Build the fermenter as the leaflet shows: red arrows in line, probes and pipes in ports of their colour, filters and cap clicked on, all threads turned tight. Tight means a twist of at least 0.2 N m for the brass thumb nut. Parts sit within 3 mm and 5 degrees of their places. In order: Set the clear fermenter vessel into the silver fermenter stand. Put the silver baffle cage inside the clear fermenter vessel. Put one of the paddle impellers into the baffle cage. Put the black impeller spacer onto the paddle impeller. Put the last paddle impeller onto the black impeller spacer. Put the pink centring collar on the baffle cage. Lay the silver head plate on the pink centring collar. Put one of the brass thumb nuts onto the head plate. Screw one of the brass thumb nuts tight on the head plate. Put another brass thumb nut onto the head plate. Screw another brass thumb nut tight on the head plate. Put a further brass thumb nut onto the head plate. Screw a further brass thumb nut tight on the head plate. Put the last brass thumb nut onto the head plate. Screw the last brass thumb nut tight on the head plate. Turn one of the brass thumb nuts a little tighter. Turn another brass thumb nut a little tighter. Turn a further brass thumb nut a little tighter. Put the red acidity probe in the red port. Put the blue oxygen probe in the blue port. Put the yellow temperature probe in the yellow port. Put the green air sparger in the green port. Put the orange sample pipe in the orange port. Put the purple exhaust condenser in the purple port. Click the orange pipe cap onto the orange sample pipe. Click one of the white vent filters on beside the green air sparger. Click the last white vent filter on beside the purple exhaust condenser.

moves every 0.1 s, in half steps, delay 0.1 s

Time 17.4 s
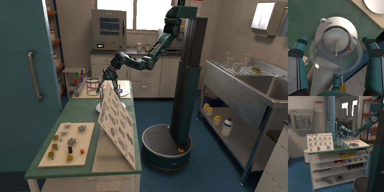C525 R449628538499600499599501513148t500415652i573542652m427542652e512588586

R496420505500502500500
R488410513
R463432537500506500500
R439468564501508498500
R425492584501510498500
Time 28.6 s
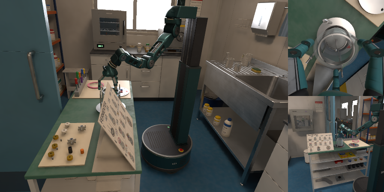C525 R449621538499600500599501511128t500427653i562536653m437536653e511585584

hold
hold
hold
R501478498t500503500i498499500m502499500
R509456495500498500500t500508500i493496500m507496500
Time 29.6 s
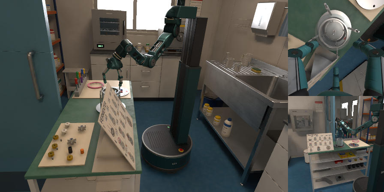C525 R460606531498600500598502518102t500440653i550529653m449530653e514583578

R598484445501480498500t500507500i490494500m510494500
R599480450500480500500t500508500i490494500m510494500
R600478452500480500500t500509500i490494500m510494500
R601480453501480498500t500510500i489494500m510494500
R603480454501480498500t500512500i489494500m511494500
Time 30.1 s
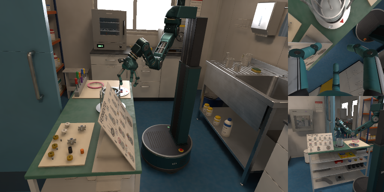C525 R488601516498600500593502537069t500451653i534520653m465520653e529583570

R603478456501480498500t500512500i490494500m511494500
R603478460500480500500t500513500i495497500m505497500
R604478463498480499500t500513500i496498500m505497500
R606478463499480497500t500502499i497498499m503498499
R607478466501480498500t500506497i489494496m512493496
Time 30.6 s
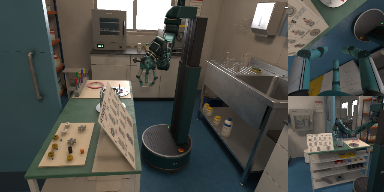C525 R515596505499600499585501553040t500470653i523513653m476514653e543581563

R606480468501480498500t500504500i499500500m501499500
R607480471500480500500t500508499i495497498m505497498
R608478473500480500500t500511497i490494495m510494495
R609478476500480500500t500500501i503502501m497502501
R609478476501480498500
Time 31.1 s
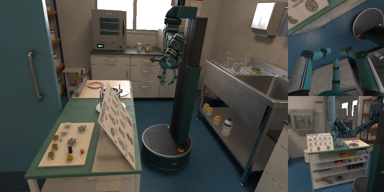C525 R540591498499600500575501566022t500478651i515509650m484509650e555577560

R609480478501480498500
R610478480499480497500
R610480485498480499500
R611482487500480500500
R610488491500482500500
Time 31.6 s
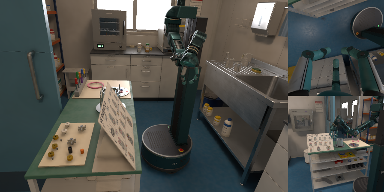C525 R568586493499600500563500578033t500475653i521512652m479512652e570570557

R603494492501484498500
R584500496499486497500
R560500496498490499500
R530502500
hold
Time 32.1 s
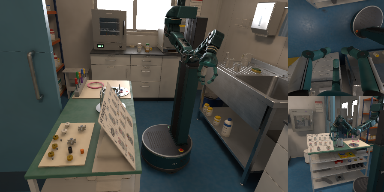C525 R592584491499600500551500586033t500475653i521512652m478512652e584565558

R500500500
hold
hold
B501500494
B503500484
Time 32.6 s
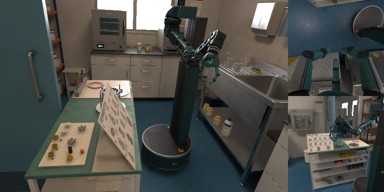C525 R592584491499600500551501586033t500475653i521512652m478512652e583565558

B506500470
R494500500 B509500459
B511500448
B512499438
R498500501 B514499430
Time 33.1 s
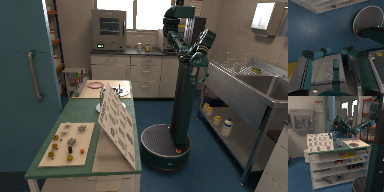C525 R569584490499600500562501578033t500475653i521512652m478512652e567565557

B515499425
B516499421
R498498502 B517499417
B518499416
B517499417
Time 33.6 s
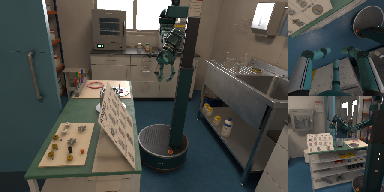C525 R522584497499600500581500559033t500475653i521512652m478512652e537565562

B516499420
B515499425
R502500500500500500500 B514499431
R502500500 B512499440
B510499450
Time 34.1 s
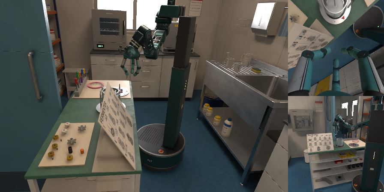C525 R482584514500600500593500537033t500475653i521512652m478512652e516565572

B508499461
R504500499 B506500473
B503500486
R506500498 B499500494
B493500492
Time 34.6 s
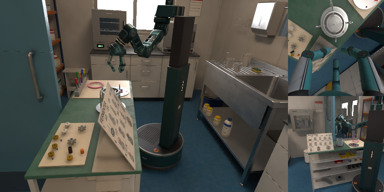C525 R464584527500600500597500525033t500475653i521512652m478512652e504565580

B485500483
B477500473
R502498499 B468501463
B461501454
B453502445
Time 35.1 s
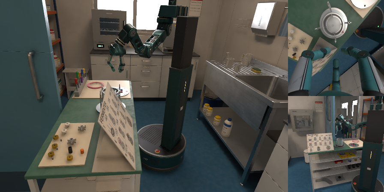C525 R464584528500600500598500518033t500475653i521512652m478512652e508565578

R502500499 B447503439
B441504431
B437504427
B432505423
B429505419
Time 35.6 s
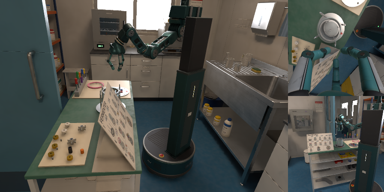C525 R462584534500600500600500496033t500475653i521512652m478512652e516565573

R499502499 B426506415
B425506414
B424506413
B424506415
B425506415
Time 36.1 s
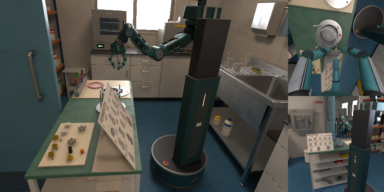C525 R463584541500600500594500467033t500475653i521512652m478512652e526565562

B427506417
B431505421
B435505426
B440504432
B445504438
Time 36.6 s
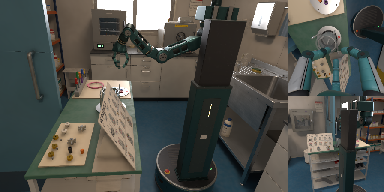C525 R465584547500600500581500441033t500475653i521512652m478512652e531565550

B451503446
B458503453
R500500500 B466502462
B474502471
R500500502 B482501481
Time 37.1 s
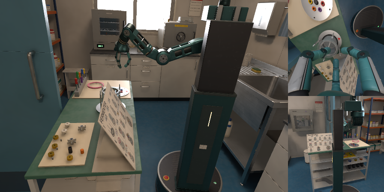C525 R467584551500600501567500426033t500475653i521512652m478512652e533565540

B490501490
R500500500 B495501496
B494501498
B488501498
B480501500
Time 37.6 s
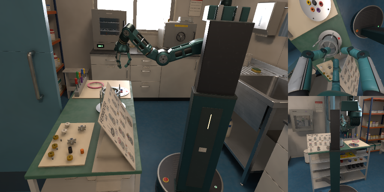C525 R468584550500600500565500424033t500475653i521512652m478512652e533565536

B473501503
B466501506
B459500507
B453500508
B448500508
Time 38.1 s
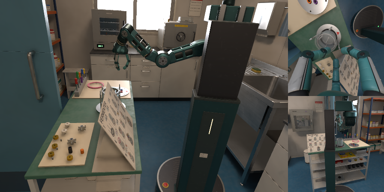C525 R465584534500600500565500424033t500475653i521512652m478512652e531565519

B443500508
B438499509
B434499509
B430499507
B427499506
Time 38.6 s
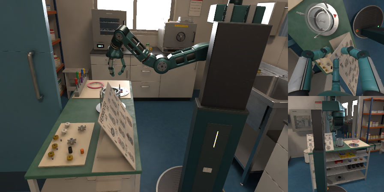C525 R461584506500600500566500425033t500475653i521512652m478512652e527565493

B425499506
B424498506
B423498505
B422499503
B422499501
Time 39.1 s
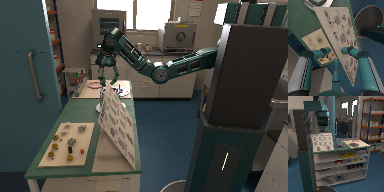C525 R456584465500600500567500426033t500475653i521512652m478512652e522565454

B423499502
B425499503
B428499501
B431499502
B434499501
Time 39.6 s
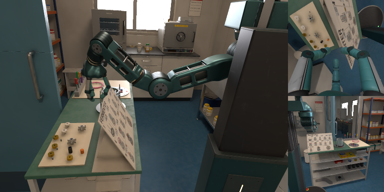C525 R452584425500600501568500426033t500475653i521512652m478512652e518565415

B438499501
B443499500
B448500500
B454500500
B460500501
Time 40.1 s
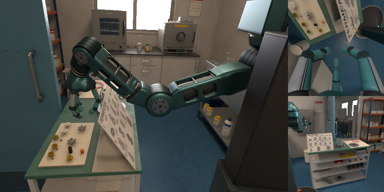C525 R449584393500600501568500427033t500475653i521512652m478512652e515565383

B467500502
B473500501
B480500500
B487500500
B494500501
